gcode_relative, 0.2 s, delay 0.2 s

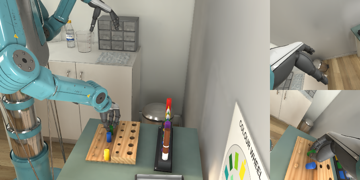R 333 -275 44, 0 0 -100, 76 65 0, 9, tips 15 35 124, 24 57 126, 6 60 125. L 403 71 340, 0 0 -100, -100 0 0, 96, tips 15 12 123, 21 -106 124, 4 -106 125. Base. Camera 135 -1096 630, 30 84 -45, 94 -33 2

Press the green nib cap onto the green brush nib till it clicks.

T1 G91 G1 X22.2 Y-13.9 Z30.0 A0.4 B0.1 C-3.6 S0.0
